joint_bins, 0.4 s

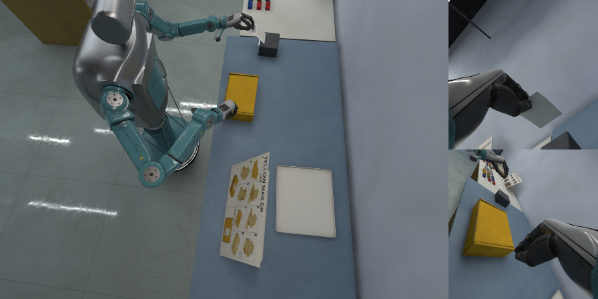R joints 72 57 -67 121 63 -47 16, 506 -139 972, 21 16 -96, 64 72 26, 0, tips 14 39 124, 21 48 125, 4 51 125. L joints 7 34 8 105 54 -5 -18, 590 388 987, 90 -6 -44, -44 3 -90, 0, tips 15 -40 124, 21 -50 126, 5 -51 125. Torso joints 278. Base. Camera 540 -674 1920, -5 35 -93, 100 6 -3

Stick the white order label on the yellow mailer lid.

128 126 128 127 127 127 129 0 128 128 128 128 128 128 128 128 128 128 130 127 126 129 130 129 0 129 128 128 128 128 128 128 128 128 128 116 56 138
